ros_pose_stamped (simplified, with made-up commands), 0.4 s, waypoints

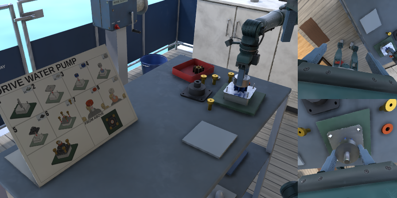R 393 -334 957, 1 0 -100, -60 -80 0, 58. L 472 89 1268, 0 0 -100, 0 -100 0, 110. Base. Camera 860 672 1510, -8 -85 -53, -100 9 1
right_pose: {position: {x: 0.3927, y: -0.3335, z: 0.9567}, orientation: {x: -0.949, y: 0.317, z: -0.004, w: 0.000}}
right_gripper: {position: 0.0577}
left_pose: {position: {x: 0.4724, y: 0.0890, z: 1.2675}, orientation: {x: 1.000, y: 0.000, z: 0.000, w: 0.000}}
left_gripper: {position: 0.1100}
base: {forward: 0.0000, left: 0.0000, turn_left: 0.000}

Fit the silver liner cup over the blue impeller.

right_pose: {position: {x: 0.3928, y: -0.3335, z: 0.9524}, orientation: {x: -0.949, y: 0.317, z: -0.005, w: -0.004}}
right_gripper: {position: 0.0481}
left_pose: {position: {x: 0.4723, y: 0.0891, z: 1.2675}, orientation: {x: 1.000, y: 0.000, z: 0.000, w: 0.000}}
base: {forward: 0.0000, left: 0.0001, turn_left: 0.000}
